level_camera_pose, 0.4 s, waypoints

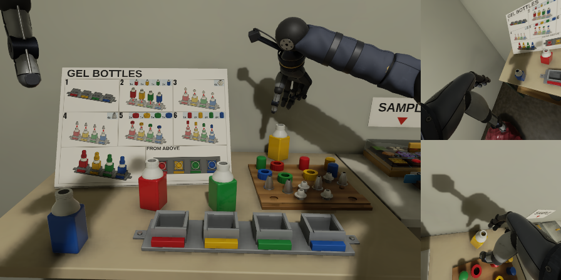R 196 184 876, -17 98 13, 58 -1 81, 62, tips 15 9 124, 24 85 126, 6 85 125, -10 40 66, -21 39 59. L -179 29 284, 0 100 0, 75 0 -66, 96, tips 15 12 123, 21 -106 124, 4 -106 125, -13 -107 122, -28 -104 102. Base. Camera 351, 1 31 95, 100 -2 0
R549546469483598513558499581062t500500500i500500500m500500500r500500500l500500500 L455507321500600500575500434096t500500500i500500500m500500500r500500500l500500500 B500500500

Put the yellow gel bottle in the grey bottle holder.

R552553477484597519576500564062l500500499
